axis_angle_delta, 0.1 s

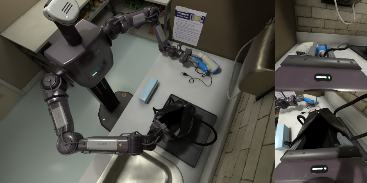R 623 6 1064, 13 83 -54, 99 -16 0, 110. L 542 513 1003, 99 2 11, 2 -100 0, 31. Base. Camera 690 -219 1907, -36 29 -89, 79 60 -12

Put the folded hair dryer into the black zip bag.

right position: 0.0 0.0 0.0; gripper: 11.0
left position: 0.0 0.1 -0.2; rotation: -0.06 0.97 0.24 0.9; gripper: 1.0
base: 0.0 0.0 0.0
